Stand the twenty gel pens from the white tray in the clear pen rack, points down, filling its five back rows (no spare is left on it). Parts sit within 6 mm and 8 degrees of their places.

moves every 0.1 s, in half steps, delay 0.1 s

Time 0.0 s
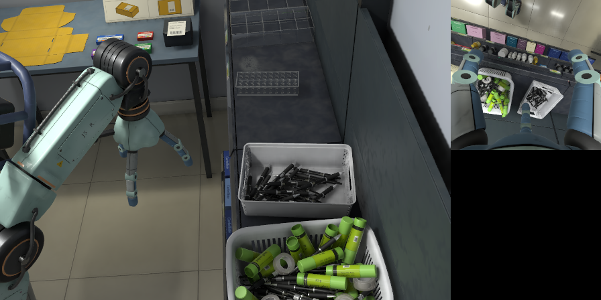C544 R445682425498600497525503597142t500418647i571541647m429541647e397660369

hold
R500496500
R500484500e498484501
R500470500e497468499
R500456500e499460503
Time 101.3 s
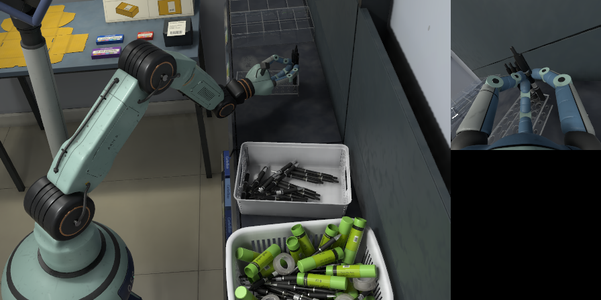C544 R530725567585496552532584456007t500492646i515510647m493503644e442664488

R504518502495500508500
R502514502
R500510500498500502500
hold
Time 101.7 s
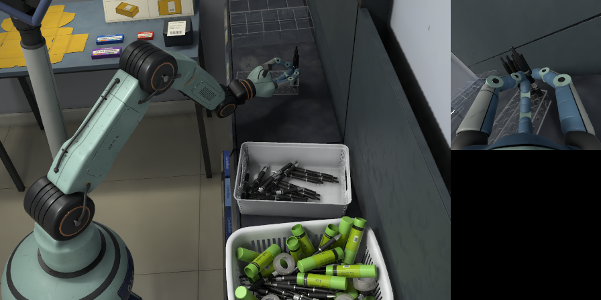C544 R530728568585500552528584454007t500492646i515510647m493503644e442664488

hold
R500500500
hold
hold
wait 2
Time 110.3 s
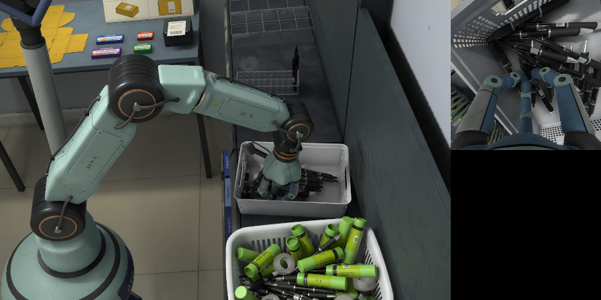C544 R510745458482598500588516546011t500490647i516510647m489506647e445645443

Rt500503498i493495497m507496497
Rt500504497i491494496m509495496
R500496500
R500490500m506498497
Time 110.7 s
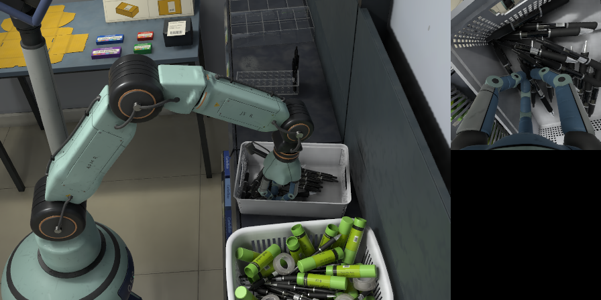C544 R510745458482598500588516546006t500492646i515508647m492503646e445645443

R500472500500500496500t500504498
R500452500499500490500m506497497
R498432500500500482500t500504498i495498497m507496496
R496422502500500480500t500505498i496498498m508495496
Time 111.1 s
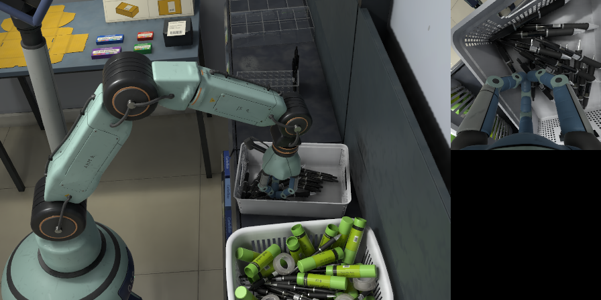C544 R510737458487599500588511546000t500493645i509505644m494504645e438640442

R498430502498500482500t500502501i500500502m502498501
R498452500499502488500i501501503
R500476500501502494500i500500503
Rt500503500i497499501
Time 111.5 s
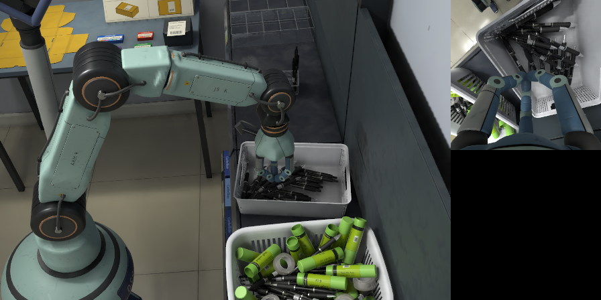C544 R510724458499600500589501545001t500493647i510506646m494505648e429635441

Ri496498500
Ri495497500
Rt500504498i497498498m505496497
Rt500506497i495497497m507495496
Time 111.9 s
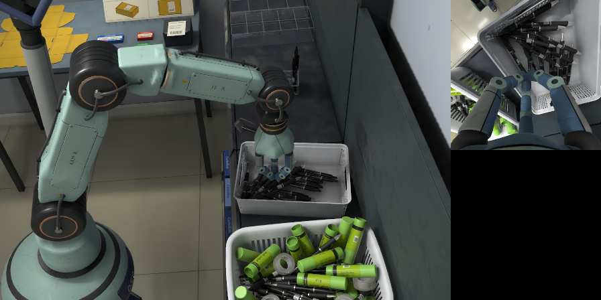C544 R510724458499600500589500545000t500493648i508505648m493505648e429635441

R502498502500492500500t500502498i498499497m504497497
R504498504500482500500t500493499i505502499m495502499
R507496509500468500500t500486499i510506499m489506499
R509494513500452500500t500486499i511506500m488506499
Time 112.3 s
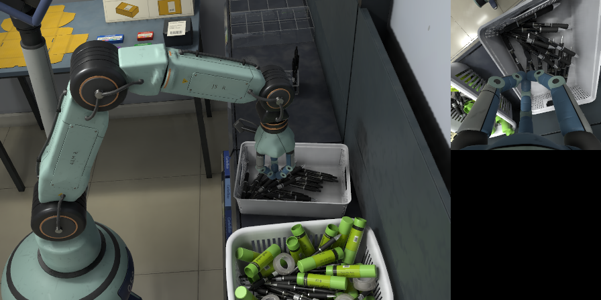C544 R511723459500600500583500557007t500488647i511506646m491506646e430635441

R512492519500432500500t500490500
R515490524500418500500m495503500
R517490526500412500500
R517490524500410500500
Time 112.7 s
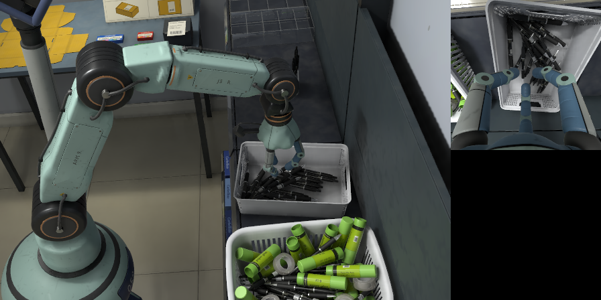C544 R514721464500600500538500592027t500478647i519511646m482511646e433636443

R514492522500420500500
R512492517500436500500
R509494513500452500500
R505498509500470500500
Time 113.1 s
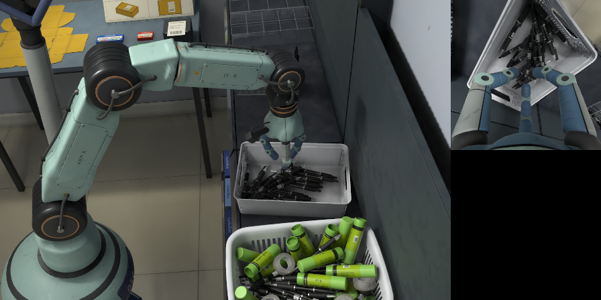C544 R516719467500600500489500599027t500478647i519511646m481511646e435638445

R502498504500484500500
hold
R500500500
hold
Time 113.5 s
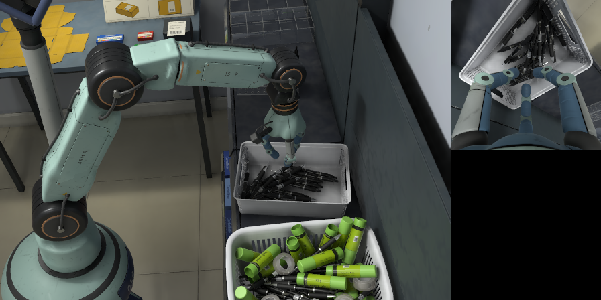C544 R517719468500600500482500598027t500478647i519511646m481511646e435638445

Rt500503500i498499500m502499500
R502508502500496500500t500503499i496498499m503498499
R503520506500492502500t500502500i498499500m501499500
R507542513498482502500t500502499i497498499m503498499
R508560517498474502500t500500501i500500501m500500501
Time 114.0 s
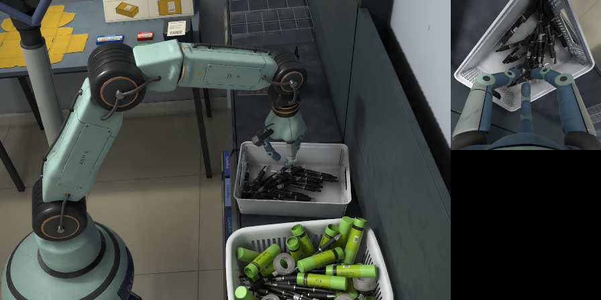C544 R517724469499600500475500597022t500481646i516509646m483510646e438640446

R508572519500472504500t500502499i497498499m503498499
R506572517500474504500t500499501i501501501m499500501
R505562513500480502500
R501550506500490500500
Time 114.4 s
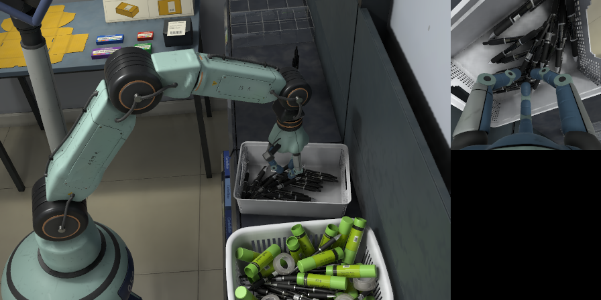C544 R519739473497600499457500590021t500481647i516509646m484509646e444645449

R500538502
R500526500
R500518500500500500500
R502520500m500503501
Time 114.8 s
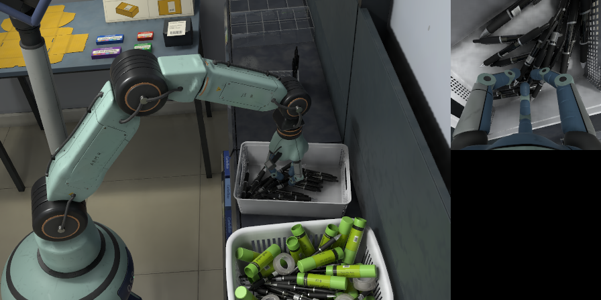C544 R519743473497600499456500590020t500480647i514509644m483507646e445646450

Ri503501503
Ri504501504m500505501
Ri505501504
Ri505501505m501506501
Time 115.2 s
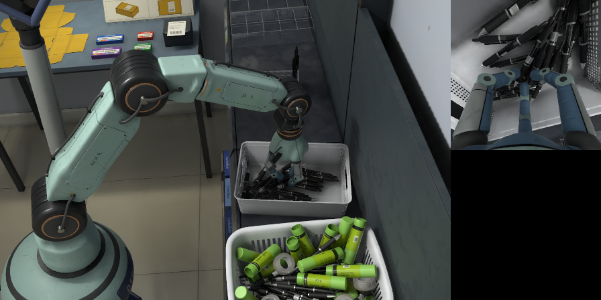C544 R519743473497600499456499590020t500480647i514509644m483506646e446646450

Ri506502505m501507501
R502516500t500498500i510503506m498509501
R502512500i511504506m498510501
R502500500i512504506m497510501
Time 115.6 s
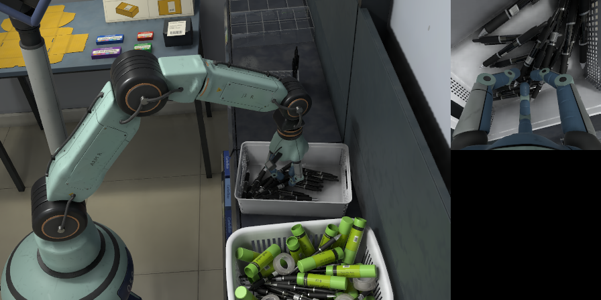C544 R519743473497600499456499590022t500479647i514510645m483509646e446646450

R500482500i513504505m497509501
R498458500i511503504m496506501
R496430500500500498500i501500499m499498500
R492418501500500496500i495498498m500495500
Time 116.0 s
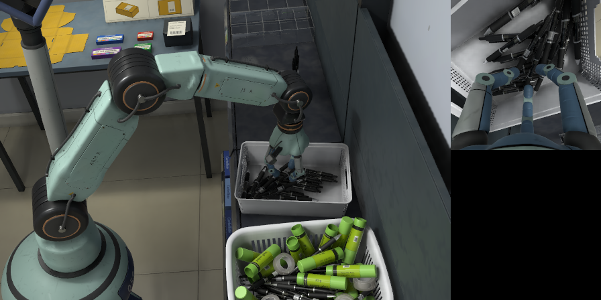C544 R519734473497600499456500590035t500479647i526513650m480517647e442644449

R486422502500500496500i493498497m501494500
R484438502
R488456501502500498500
R492474501
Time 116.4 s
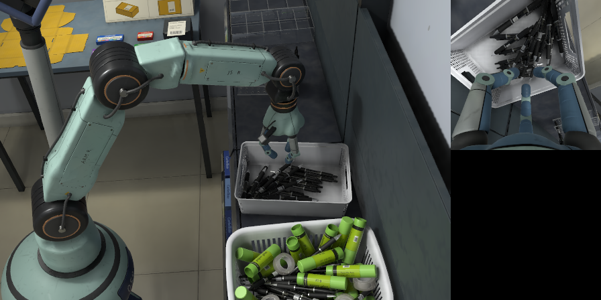C544 R516720474500600500456500590028t500479647i520511647m481511647e436639447

R496490500
hold
hold
R495512491496508504500t500503498i496497498m504498498
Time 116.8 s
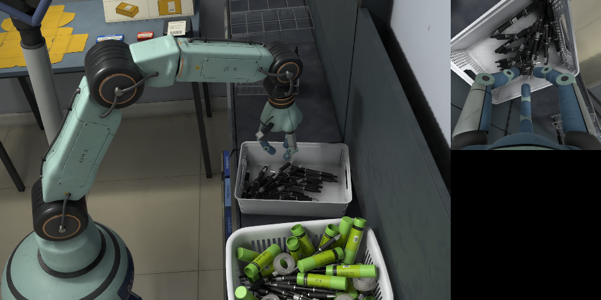C544 R515719474500600500456500590028t500479647i519511647m481511647e435638447

R490528481489518507500t500507497i492495496m508495496
R483548468479530510500t500503499i497498499m503498499
R477564457470540513500t500504499i495497498m505497498
R477570457471540511500t500504499i494497498m506497498
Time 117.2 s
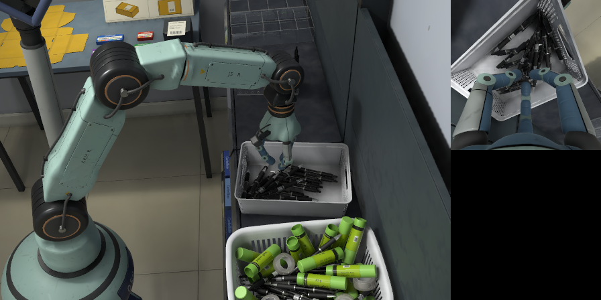C544 R511729467491599487475511596017t500483645i514508645m486508645e439641448

R482568466475532509500t500498502i502502502m498502502
R492558479485520504500t500496502
R501546492496512502500
R508534497504512500500
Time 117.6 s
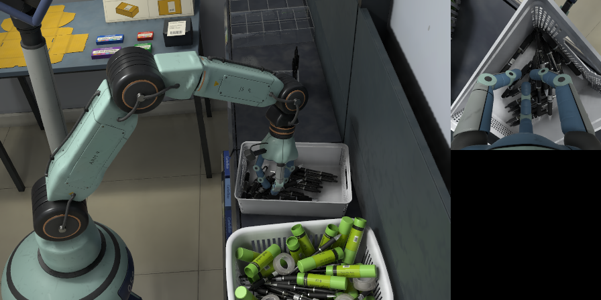C544 R509741461483596478492521597020t500481647i515509647m485509646e445646450

R514524498506514501500
R512516497506512501500i501500500m499500500
R508510499504508498500
R504506498502504498500
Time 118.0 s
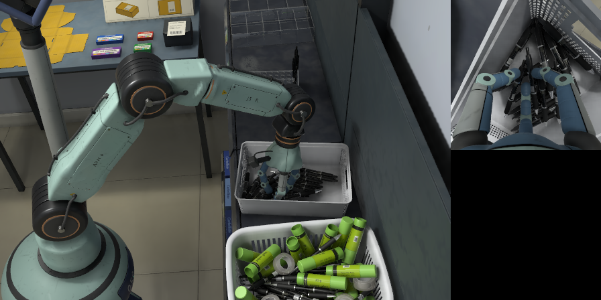C544 R512745461482597483500518598023t500480647i517510647m484509647e448648449

hold
hold
hold
R502498500
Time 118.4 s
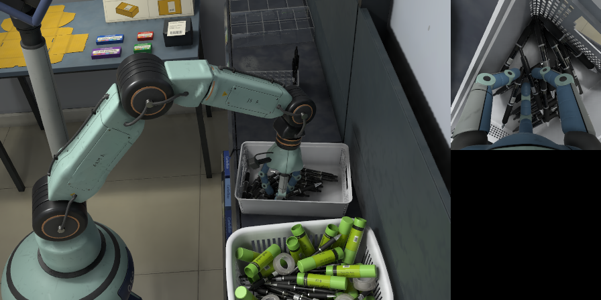C544 R512745461482597483501517599023t500480647i517510647m483510647e448648449

R504496502
R508496503
R512496501
R512500501
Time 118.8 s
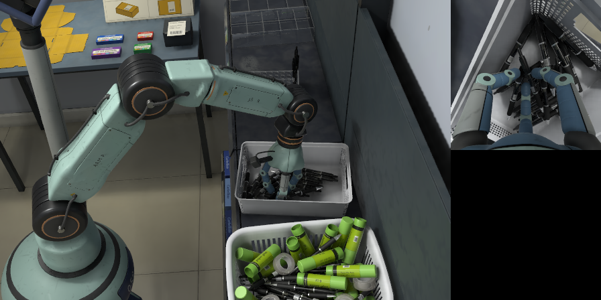C544 R513744461482597483501517599023t500480647i517510647m483510647e449649449

hold
R502502500
hold
hold
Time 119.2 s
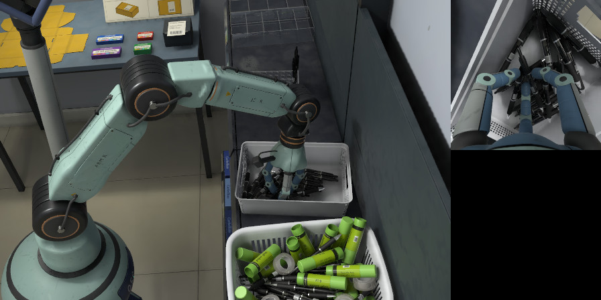C544 R514744461482597483501517599023t500480647i517510647m483510647e449650449

R500506500i495497500m504497500
R500512500
Ri499499500m505498500
Rm505498500
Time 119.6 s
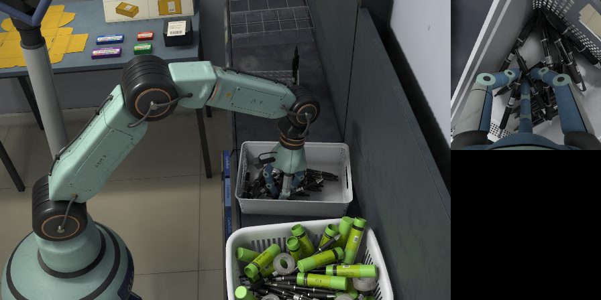C544 R514745461482597483501517599019t500480647i515508647m486507647e450650449

Rm506498500
Ri501501500m506497500
Rm504498499
Rt500505498i495498498m505498497
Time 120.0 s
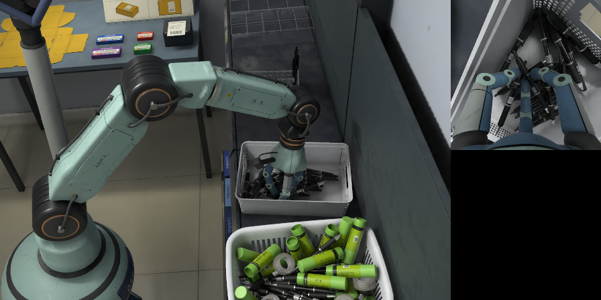C544 R514746461482597483501517599018t500480647i516508647m489506648e450650449

Rt500508497i490495496m509495494
Rt500509496i488494495m510494493
Ri490495496
Rm510493494
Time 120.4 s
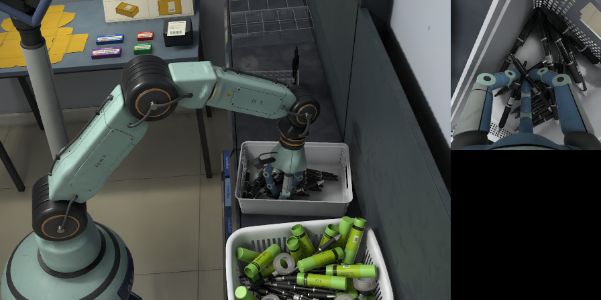C544 R514746461482597483501517599014t500482646i513507646m490506647e450650449

Ri492496496
R500502500
R500496500
R500488500502500498500
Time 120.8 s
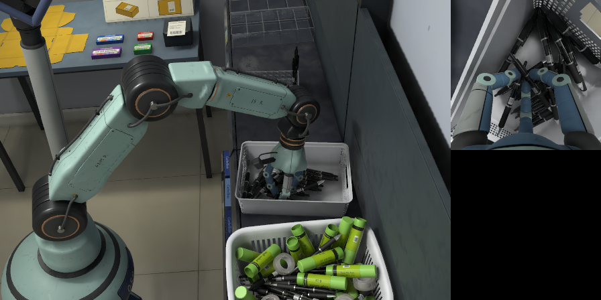C544 R514745461482597483501517599013t500482646i513507646m490505647e449650449

R500466500507500493500t500505498i493497497m509495495
R498442498511502487500t500500501m505501498
R496422498516502484500t500499501i492497496m505503499
R498418498518502480500m505504499
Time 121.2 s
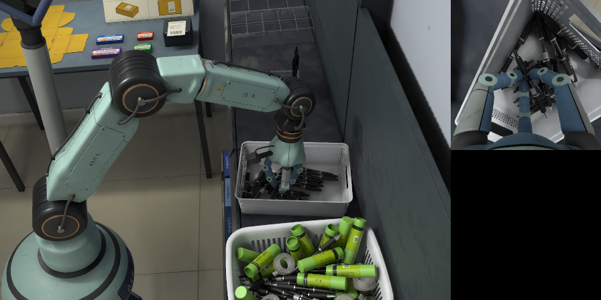C544 R514734462490599491503509600009t500485645i514507646m492501645e442643446

R498434498516502482500
R498458498511500489500
R500480500507500495500
Rm506503498
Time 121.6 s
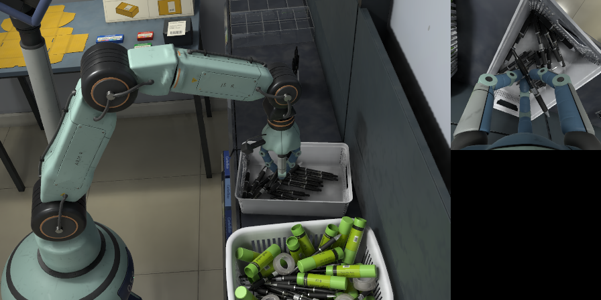C544 R514724461500600500504500600010t500485645i514507646m492502645e433637442

Ri491496496
R500500500m506504498
R500498502498498500500
R501496512494490497500i491495495
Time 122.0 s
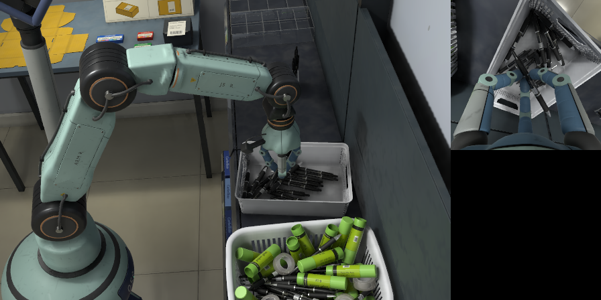C544 R514724462500600500504500600010t500485645i514507646m492503645e433637443

R501494526489476495500t500501499i494497497m505499498
R500486550477456491500
R498480572467438486500
R500476595458422481500
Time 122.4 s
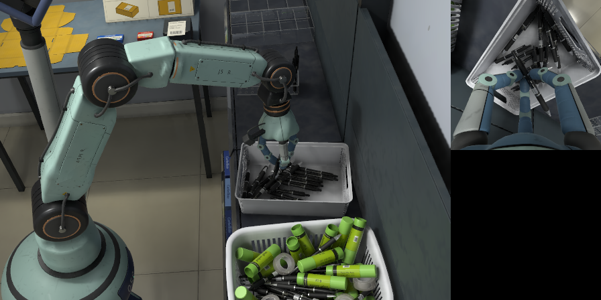C544 R514721471509598485474517595009t500485645i514507646m492502645e431637448

R500472605452414479500t500502499i492497496m506500497
R500472609448412478500i491496496m507499497
R500476611446414478500t500503499i491495495m508499496
R500478611444416478500
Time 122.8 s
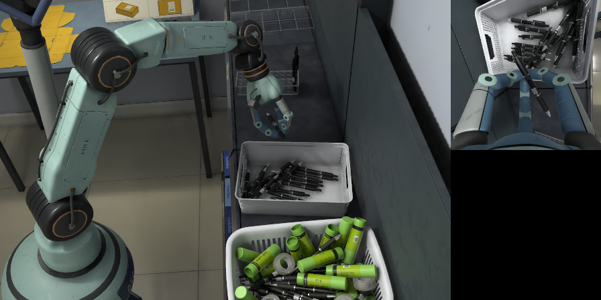C544 R516715494541584465430553548009t500486644i514507646m493501645e428638461

R500480611442418475500
R500484611441422473500i490496496
R500486613439424471500m507500497
R499488615437428471500
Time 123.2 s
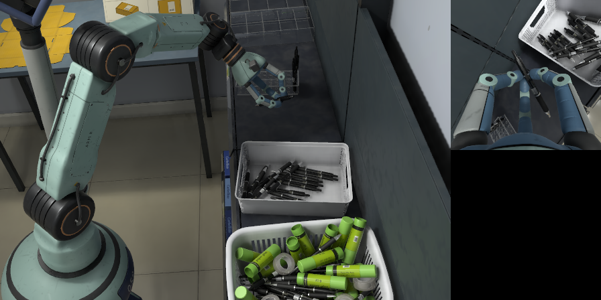C544 R517710518575557467435572475008t500487644i514507646m493501644e424641472

R501492615433430468500i490495495
R503494615434432464500
R503498619434434462500
R503502621434438458500
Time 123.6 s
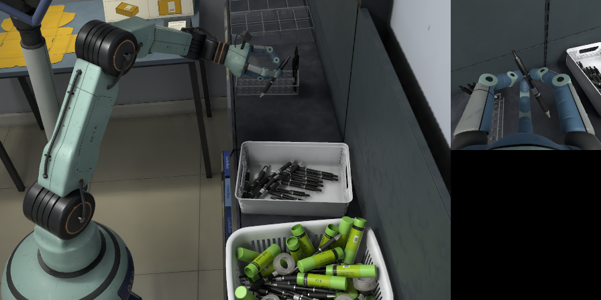C544 R518707544597524491479554419008t500487644i514507646m493501644e424647484

R502504623434442456500m507501497
R503508613442448457500
R502510595452456460500
R503508567465468470500
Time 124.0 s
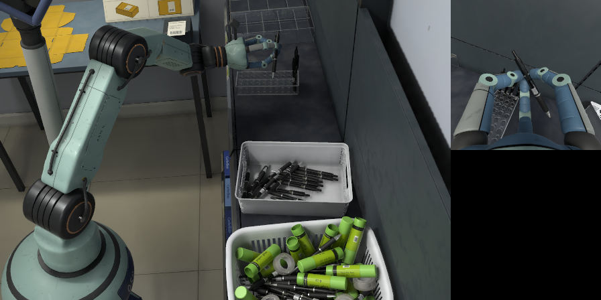C544 R518708570597498524524512404008t500487644i514507646m493501644e428657493

R504506541478480479500
R504504517
R504502502498498498500t500501500i491496496m506502499
R502500498t500499500i493497496m504503499
